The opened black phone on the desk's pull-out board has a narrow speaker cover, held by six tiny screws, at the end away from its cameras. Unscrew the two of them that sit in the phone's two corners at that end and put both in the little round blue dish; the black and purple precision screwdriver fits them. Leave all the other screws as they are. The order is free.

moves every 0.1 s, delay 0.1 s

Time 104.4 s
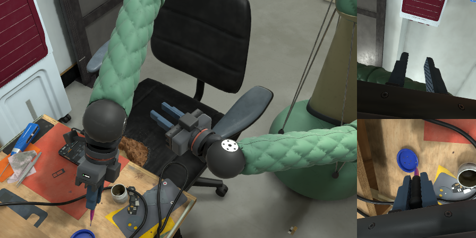C548 R449684351477591464526541588015e498599489 L485662404429500570430500429029e646674404

hold
R502496501
R502496500
hold
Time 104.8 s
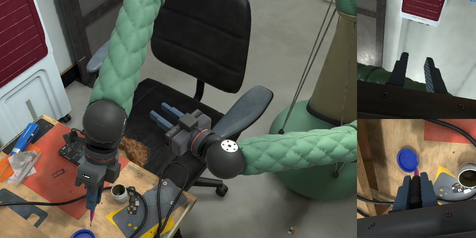C548 R449684351477591464526541588015e498599489 L485662404429500570430500429029e646674404

hold
hold
R502493502
R503488504500502499500
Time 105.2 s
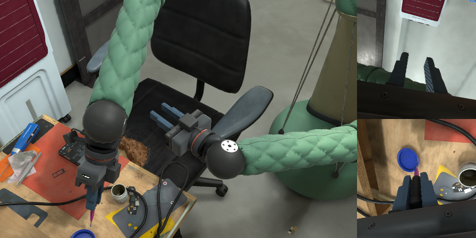C548 R449684351477591464526541588015e498599489 L485662404429500570430500429029e646674404

R505481507498510496500e502496497
R508478511497520492500
R507478515495532487500
R505482517494541483500e499500500
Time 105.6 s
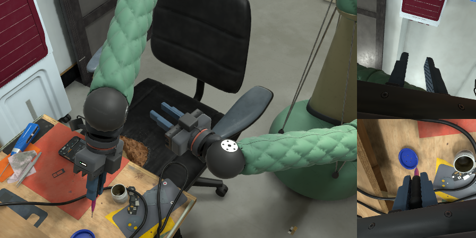C548 R451677354478591466547541578015e496594492 L485661404429500570430500429029e646673404

R500486518494545482500
R494490520494548482500e500504499
R488493522494548482500e500504499
R486496522495548483500e501505496
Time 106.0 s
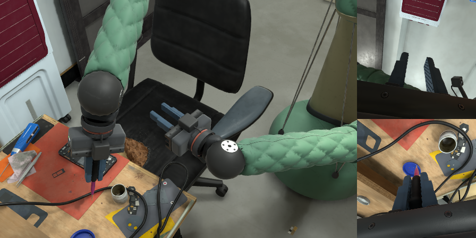C548 R449672363482594472596524518015e493591499 L485662404429500570430500429029e646674404

R485497523495549484500
R485497521496549485500
R484496521496548486500e502507495
R484497521496549486500e502506493
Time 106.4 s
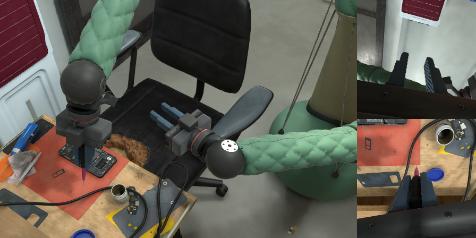C548 R442672371485596477590503456015e492591502 L485662404429500570430500429029e646674403

R484497521497549487500e503507492
R485498521498549488500e503509490
R484496521498551489500e503507491
R484496521498551490500e503508491
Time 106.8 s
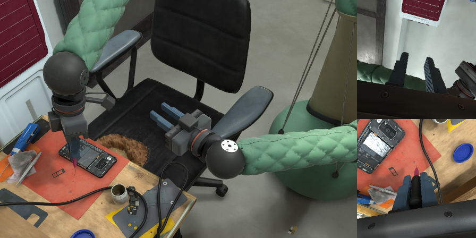C548 R435672379489598483537488408015e491591504 L485662404429500570430500429029e646674404

R484497521499550490500e504508488
R484498521499550491500e504509487
R484497521500551491500e505508486
R484498521500552492500e504508484
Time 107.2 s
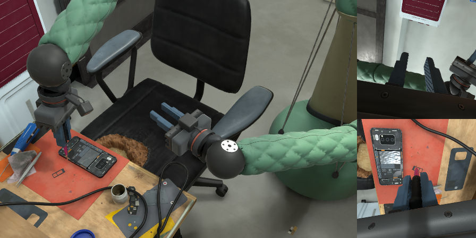C548 R426672389493599489454487412015e491590506 L485662404429500570430500429029e646674404

R484500520501551493500
R485502520502551494500
R486505520502552495500
R488509519502550496500e507514478
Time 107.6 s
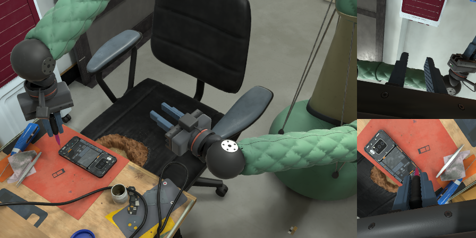C548 R420673396496600494409494459015e491591505 L485662404429500570430500429029e646674404

R489512518502548496500e508516475
R491513515502543497500e509519474
R494516512502532498500
R497514507502519499500
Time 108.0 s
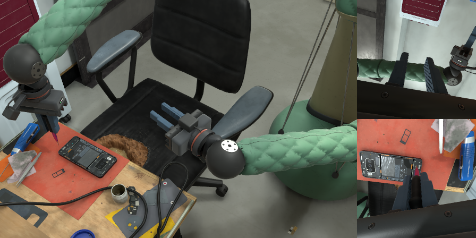C548 R415679403500600499403500525015e492594503 L485662404429500570430500429029e646674404

R500511504501509500500
R502506502
hold
R502498501
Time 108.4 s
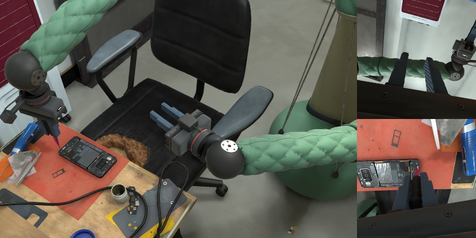C548 R414685404500600500407500536015e492597502 L485662404429500570430500429029e646674404

hold
hold
R502502501
R503507501
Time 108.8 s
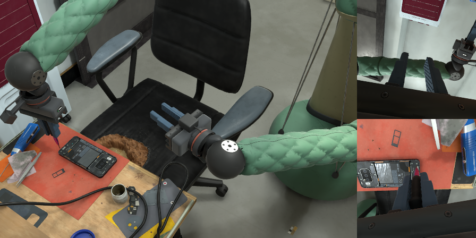C548 R414685404500600500407500536015e492598501 L485662404429500570430500429029e646674404

R503507501
R502504501500496500500
R502501501500477500500
R502501501500457501500e508515480
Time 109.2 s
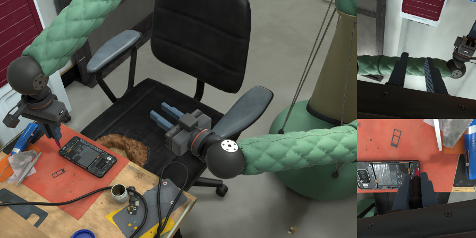C548 R414688404501600500405501531015e493599501 L485662404429500570430500429029e646674404

R502501501500447500500
R502501501500449500500
R502501501500466500500
hold
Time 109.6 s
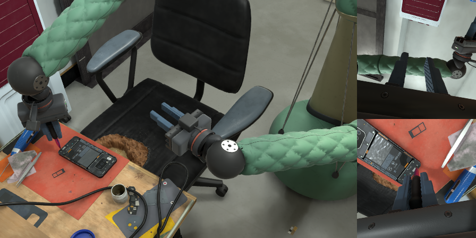C548 R414688404500600501408500462015e493601501 L485662404429500570430500429029e646674404

hold
hold
hold
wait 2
R502500501499477500500e508509483
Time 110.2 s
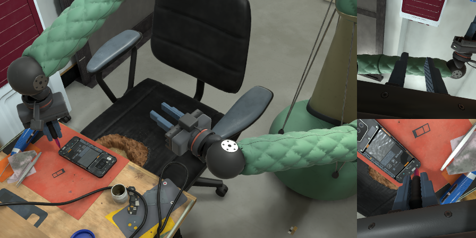C548 R414688404501600501409501458015e493601501 L485662404429500570430500429029e646674404

R502500502499454500500
R502500502500445501500
R502500501500445501500e508513484
R502500501499445500500
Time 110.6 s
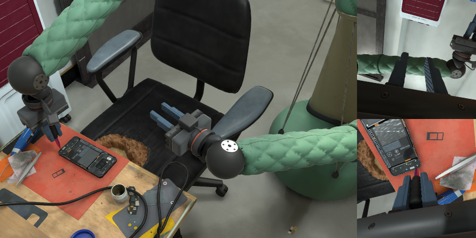C548 R414688405500600501451501413015e493601502 L485662404429500570430500429029e646674404

R502500501499444500500
R502500502500445500500e508513482
R502500502500445500500
R502500501500444500500
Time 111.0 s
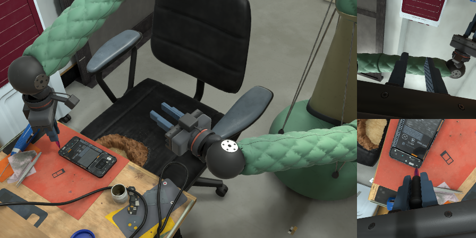C548 R414688405500600500520500402015e492602502 L485662404429500570430500429029e646673404

R502500502500444500500e508511482
R501500502500443500500
R501500501500444500500
R501500501500444500500
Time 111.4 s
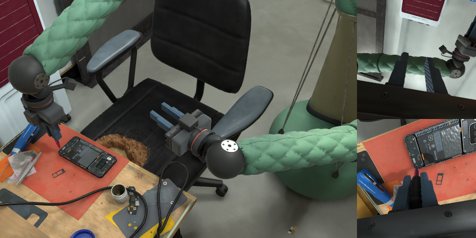C548 R414688405500600500585500447015e492602502 L485662404429500570430500429029e646673404

R502500501499444500500e507510481
R502500501499444500500
R502500501500444500500
R502500501500445500500
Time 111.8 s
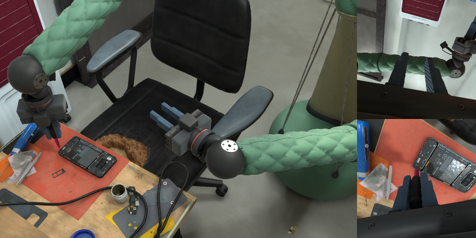C548 R414688405500600500593500536015e493603502 L485662404429500570430500429029e646674404

R502500501500445500500e508512479
R502500501500445500500
R502500501500444500500
R502500501500444500500e508512478
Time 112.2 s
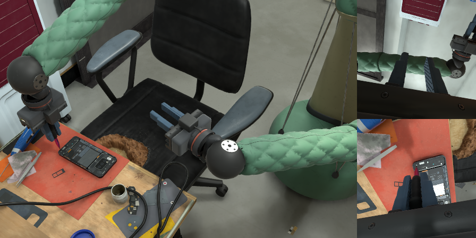C548 R414688405500600500539500592015e493604502 L485662404429500570430500429029e646674404

R502500501500444500500
R502500500500444500500
R502499501500447500500e508511478
R502496501500466500500
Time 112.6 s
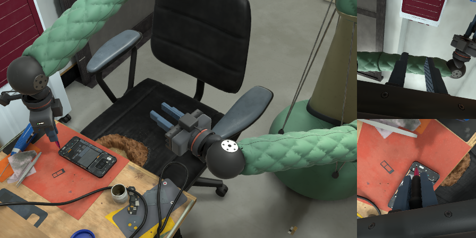C548 R414688405500600500470500595015e493605502 L485662404429500570430500429029e646674404

R502492501500491500500
R502491501500520500500
R502493501500543500500
R502497502500552500500e509509481
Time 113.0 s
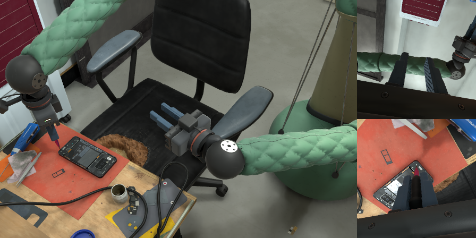C548 R413686404500600500455500589015e493604502 L485662404429500570430500429029e646674404

R502498502500555500500
R502496502500555501500e507506482
R502497502500556501500e507506481
R502497501500555500500
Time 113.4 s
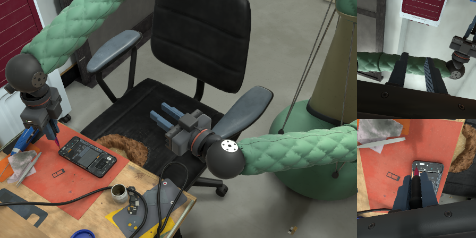C548 R414686405500600500532500595015e492603503 L485662404429500570430500429029e646674404

R503498501500555500500
R503498502500554500500e507508480
R502497502500554500500
R502496501500555500500
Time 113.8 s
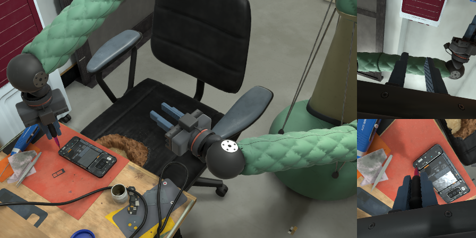C548 R414686405500600500590500543015e492602504 L485662404429500570430500429029e646673404

R503497501500555500500e507509479
R503498501500555500500
R502496500500554500500
R502497501500555500500e508508478
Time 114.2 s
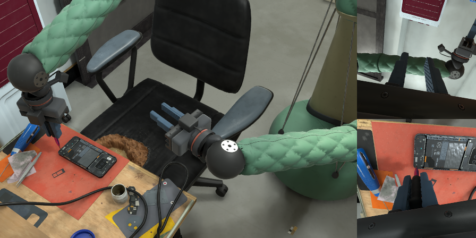C548 R414686405500600500589500455015e492602504 L485662404429500570430500429029e646674404

R503497501500556500500
R502496500500556500500
R502498500500555500500e509509478
R502498500500554500500
